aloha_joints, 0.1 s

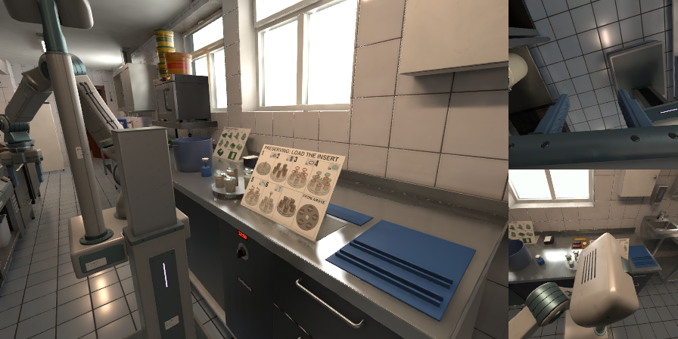R joints -77 18 -38 111 14 57 44, 363 316 175, -2 0 -100, -19 -98 1, 66. Torso joints 563. Base. Camera -906 175 429, 76 -60 -25, -63 -78 -3
[-1.346, 0.317, -0.655, 1.929, 0.249, 0.991, 0.768, 0.60, 0.563, 0.000, 0.000, 0.000]

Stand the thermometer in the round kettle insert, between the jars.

[-1.218, 0.287, -0.669, 1.993, 0.283, 1.001, 0.631, 0.60, 0.563, 0.000, 0.000, 0.000]
